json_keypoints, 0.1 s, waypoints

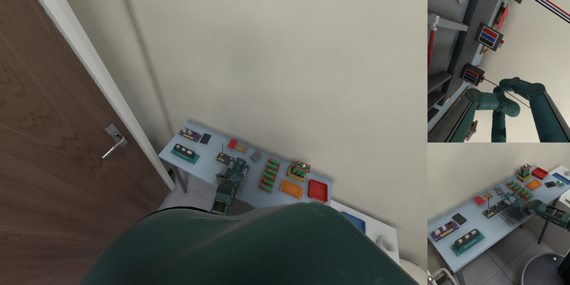R 333 -397 70, 45 -89 -10, 2 -10 99, 9, tips 0 22 118, 9 5 150, -6 3 150. Base. Head -35 55. Camera 89 -41 824, 47 -33 -82, -57 -82 0
{"arm": {"points": [279.0, -290.7, 81.6, 332.6, -395.8, 55.0, 333.2, -398.8, 84.1], "thumb": [0.0, 22.1, 117.8], "index": [8.7, 5.0, 150.4], "middle": [-5.8, 3.4, 150.5]}, "base": [0.0, 0.0, 0.000], "head": [-0.610, 0.960]}

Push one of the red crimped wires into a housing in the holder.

{"arm": {"points": [279.3, -290.8, 80.0, 332.7, -396.3, 57.5, 333.1, -398.5, 77.4], "thumb": [0.0, 22.0, 117.9], "index": [6.2, 3.7, 149.4], "middle": [-2.8, 1.4, 149.5]}, "base": [0.3, 0.0, 0.000], "head": [-0.598, 0.960]}
